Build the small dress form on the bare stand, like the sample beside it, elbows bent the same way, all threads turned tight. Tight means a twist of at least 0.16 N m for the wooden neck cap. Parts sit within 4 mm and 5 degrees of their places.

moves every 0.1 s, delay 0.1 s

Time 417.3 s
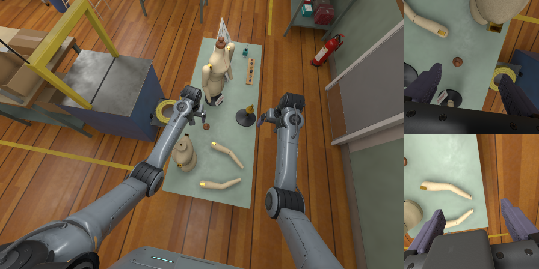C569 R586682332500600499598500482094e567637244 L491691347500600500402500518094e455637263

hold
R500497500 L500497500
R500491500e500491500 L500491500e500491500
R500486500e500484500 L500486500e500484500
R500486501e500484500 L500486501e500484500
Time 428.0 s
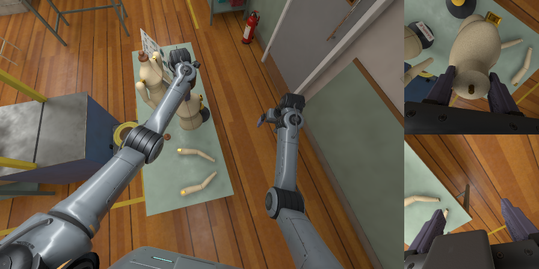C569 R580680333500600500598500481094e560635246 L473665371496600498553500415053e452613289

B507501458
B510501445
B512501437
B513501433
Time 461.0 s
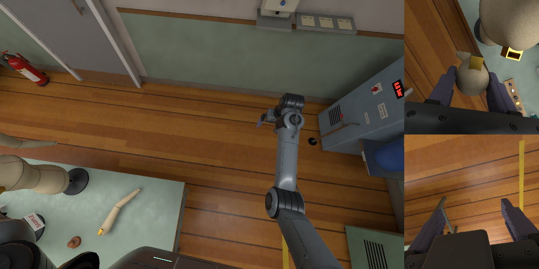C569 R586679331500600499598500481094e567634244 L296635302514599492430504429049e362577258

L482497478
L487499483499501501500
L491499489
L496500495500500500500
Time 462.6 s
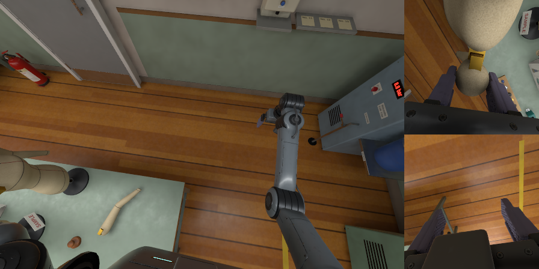C569 R586679332500600499598500481094e567634244 L289639292511599492427503432049e358577252

L500509500
L500507500
L500505500
hold
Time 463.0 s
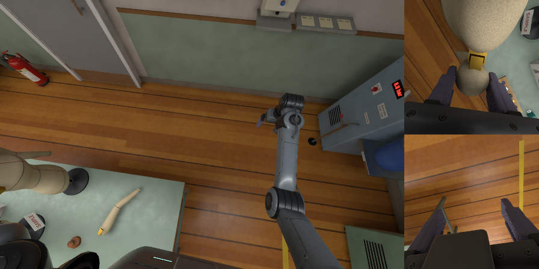C569 R586679332500600499598500481094e567634244 L289643292511599492427503432049e359578252

hold
hold
L500501500500500500512
hold
hold
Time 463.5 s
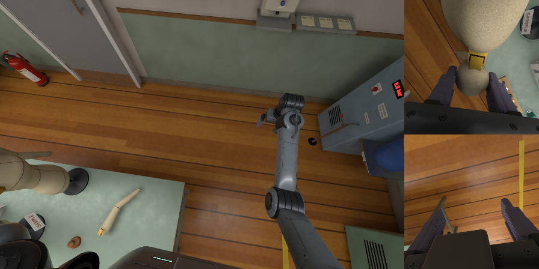C569 R586679332500600499598500481094e567634244 L289643292511599492427503432049e359578252

hold
hold
hold
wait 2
Le499493500
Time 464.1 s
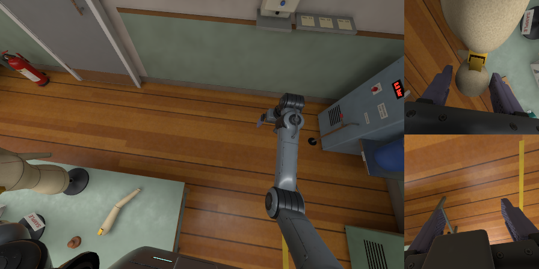C569 R586679332500600499598500481094e567634244 L289643292511599492427503432061e359578252

L500497500500500500509
L500489500
L500481501
L501472503
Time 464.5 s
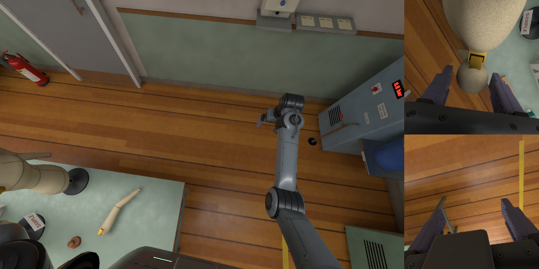C569 R586679331500600499598500481094e567634244 L289640292511599492427503432061e358575252

L505470508
L511480519e504495508
L518494529e507501515
L522503536e510507520
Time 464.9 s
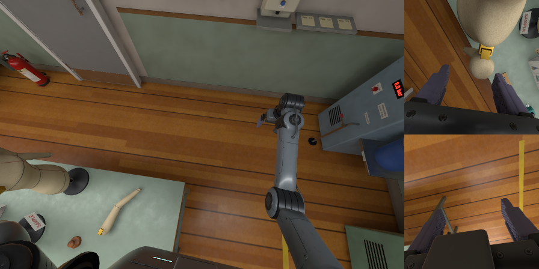C569 R584683335500600499598500481094e565638248 L291633302511599492427503432070e357576258

L523507538
L524510536500499500500
L524513532500496500494
L525519526500493499500
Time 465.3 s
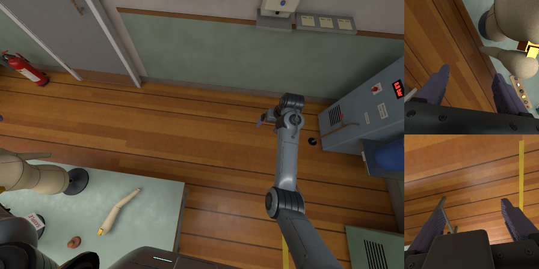C569 R586679332500600499598500481094e567634244 L303633314511599492428502431070e364577262

L526524520500491499500
L527530513499488499500
L529535508499485498500
L529538504500483498500
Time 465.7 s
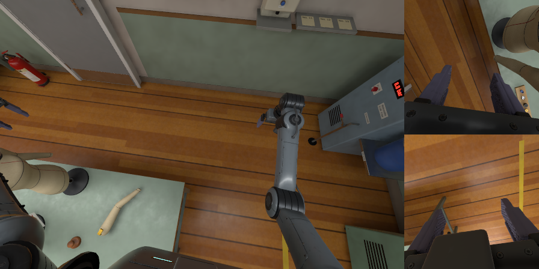C569 R586679332500600499598500481094e567634244 L314645322514599493440503420064e368584267

L529540501500482498500e507523497
L529540500500481497500e507522497
L529540501499481497500e511527497
L530541501499481498500e515532497
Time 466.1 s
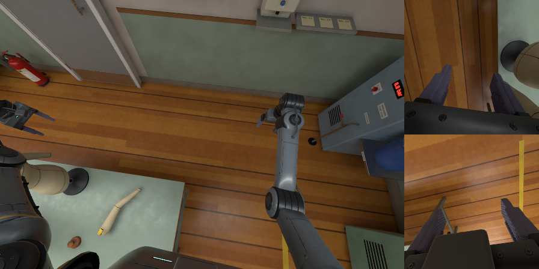C569 R586679332500600499598500481094e567634244 L327663323518598497464504407064e372595266

L530541501500481498500e520536496
L529541501500481498500e524538495
L529541501499481498500
L529541501499482498500
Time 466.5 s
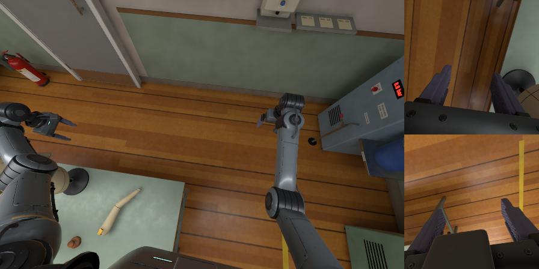C569 R586679331500600499598500481094e567634244 L340681323522598502493504400064e380611264

L529540501499482498500
L529540501500482498500
L529541501500482498500
L529541501499481498500
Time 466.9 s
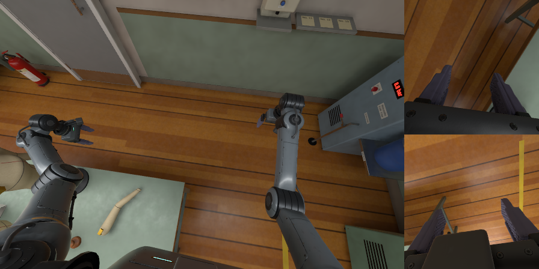C569 R586679332500600499598500481094e567634244 L353699324524597507521503402064e391624260

L528540501500481498500
L528541501500482498500
L527539501500483499500
L522531501500486499500
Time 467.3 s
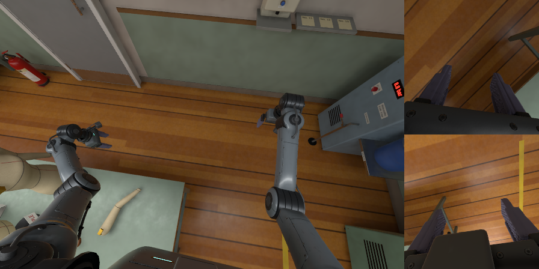C569 R586679331500600499598500481094e567634244 L366717324524596513547500412064e401634254

L515521501500490499500
L506509501500495500500
L502502500
L500500500
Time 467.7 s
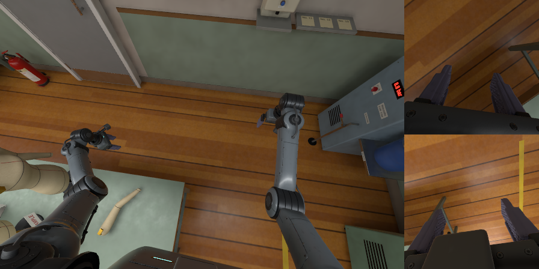C569 R586679332500600499598500481094e567634244 L371725324523596516558500418064e406637252

hold
B499498502
B493491513
B483480530
B475470544
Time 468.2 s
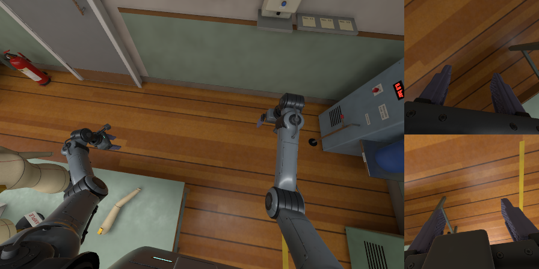C569 R584682336500600500598500482094e566638247 L369727328523596516558500419064e404641254

B473466549
B477470543
B485480528
B493491513
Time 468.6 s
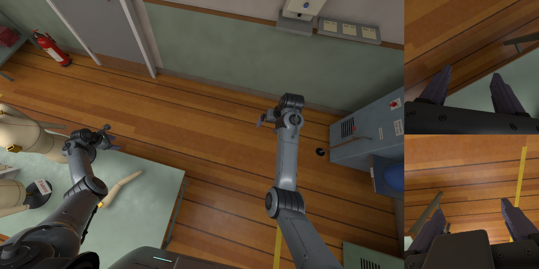C569 R584681329500600499598500482094e566636242 L370726319523596516559500419064e405639248

B490491515
B480483531
B470473546
B468470549
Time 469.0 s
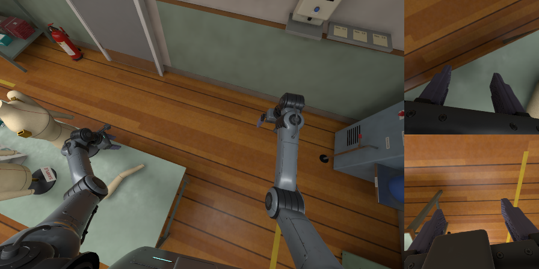C569 R582683330500600500599500483094e565639241 L367728319522596517559500419064e403642245

B473475541
B484486524
B492494512
B487492519
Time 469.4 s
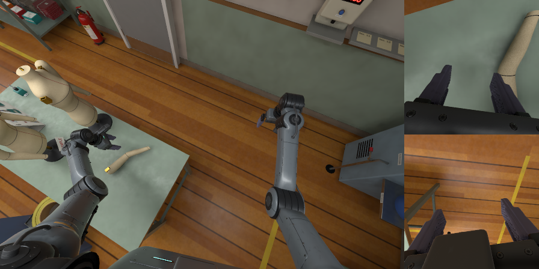C568 R582680333500600499598500481094e563635246 L368726326523596516558500418064e402638253

B475484535
B465477547
B464476548
B471481539
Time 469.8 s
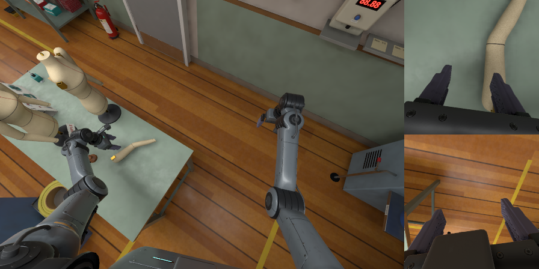C569 R578683331500600499599500484094e561638243 L363728318522596516560500420064e400641247

B485490521
hold
hold
hold
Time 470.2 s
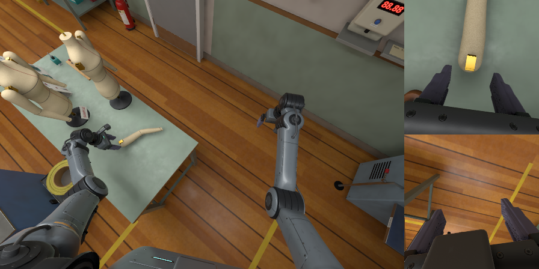C569 R585681330500600499598500481094e566636242 L370726323523596516558500418064e405639250

hold
hold
hold
L503514502
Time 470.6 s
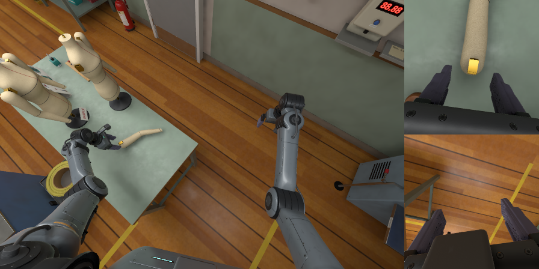C569 R585681330500600499598500481094e566636242 L370726322523596516558500418064e405639250

L506529503500499500500
L507533504
L506529506
L503521504
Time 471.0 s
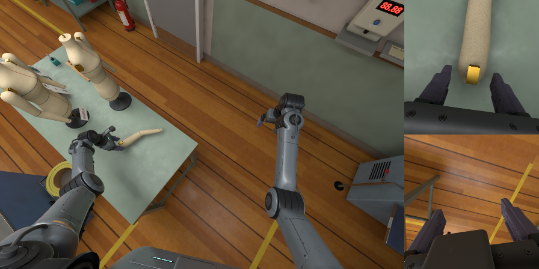C569 R585681330500600499598500481094e566636242 L372736324523596516558499419064e401636254

L502513502
L502507500
hold
hold
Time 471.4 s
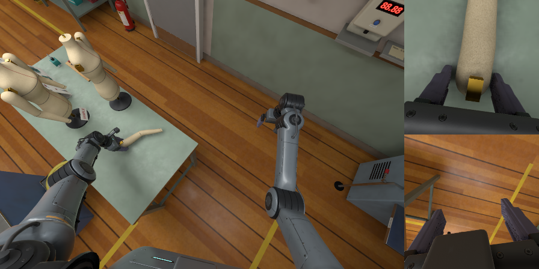C569 R585681330500600500598500481094e566636242 L374743325523596516558500419064e397629262

L500499500500500500497
L500500500500500500496
hold
hold
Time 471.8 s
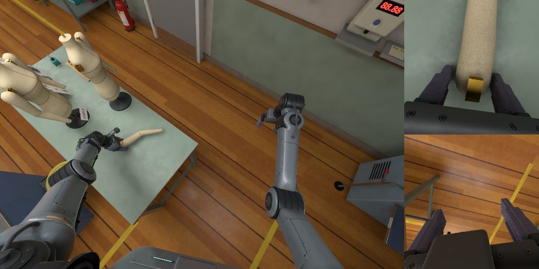C569 R585681330500600499598500481094e566636242 L374743325523596516558500419064e398629261

L500499500500500500497
hold
L500500500500500500497
hold
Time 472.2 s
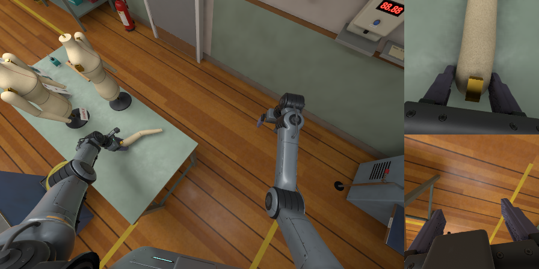C569 R585681330500600499598500481094e566636242 L374743325523596516558500419057e398629261

L500500500500500500497
hold
L501500500500500500497
L500500500
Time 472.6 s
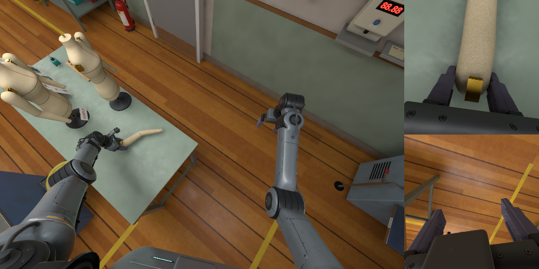C569 R585681330500600499598500481094e566636242 L374743325523596516558500419051e398629261

L500499500501500499500
L502493501502499497500
L505485500504498494500
L509476499507498491500
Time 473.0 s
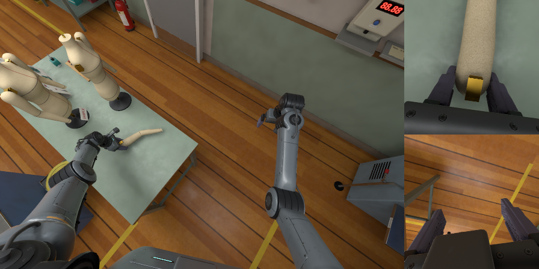C569 R585681330500600499598500481094e566636242 L374741325524595518559500419050e398630260

L511468499510497488500
L512465500511496486500
L513464501511496486500
L516465503511496486500
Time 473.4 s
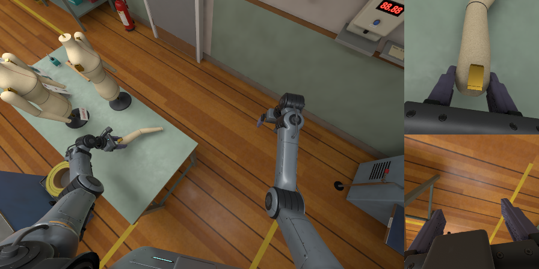C569 R585681330500600499598500481094e566636242 L378729325538587531563500422050e402638250

L518466505512496486500
L519467508512496486500
L518469509512497486500
L515477508509498490500e504498509
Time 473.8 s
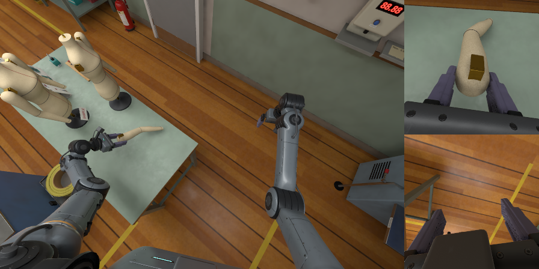C569 R585681330500600499598500481094e566636242 L385714326551572547567501426050e407640250

L508484507506498494500e507498510
L503487508505498496500e515495520
L505489505504499496500e523491530
L512491503504500495500e521490527
